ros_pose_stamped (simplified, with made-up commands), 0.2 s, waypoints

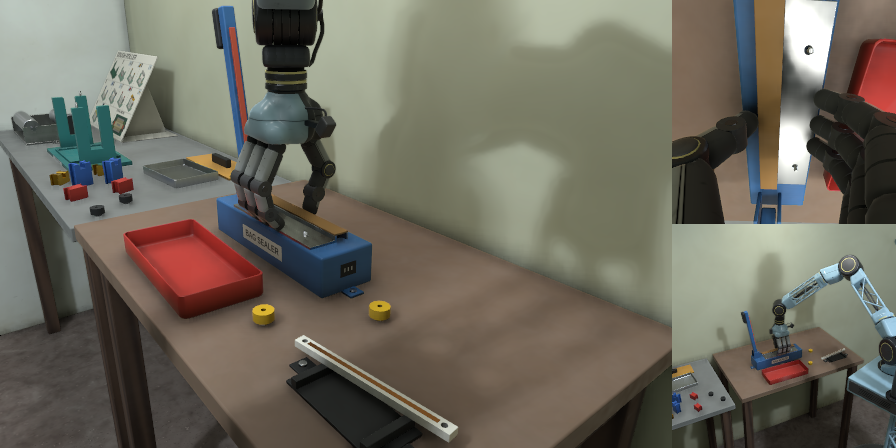R 755 119 87, 0 0 -100, -96 29 0, 56, tips 0 -40 176, 30 39 178, 0 39 178, -30 39 178. Camera 171 -388 355, 76 54 -36, 58 -81 1
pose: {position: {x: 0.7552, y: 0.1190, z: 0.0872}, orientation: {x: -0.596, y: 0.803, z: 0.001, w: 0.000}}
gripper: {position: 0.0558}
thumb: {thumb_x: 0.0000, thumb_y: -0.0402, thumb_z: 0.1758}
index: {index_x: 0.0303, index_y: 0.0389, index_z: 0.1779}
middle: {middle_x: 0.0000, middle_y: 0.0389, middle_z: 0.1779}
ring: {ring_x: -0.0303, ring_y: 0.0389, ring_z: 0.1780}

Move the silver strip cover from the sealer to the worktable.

pose: {position: {x: 0.7560, y: 0.1186, z: 0.0851}, orientation: {x: -0.596, y: 0.803, z: -0.002, w: 0.001}}
gripper: {position: 0.0395}
thumb: {thumb_x: 0.0000, thumb_y: -0.0339, thumb_z: 0.1759}
index: {index_x: 0.0303, index_y: 0.0330, index_z: 0.1779}
middle: {middle_x: 0.0000, middle_y: 0.0330, middle_z: 0.1779}
ring: {ring_x: -0.0303, ring_y: 0.0329, ring_z: 0.1780}
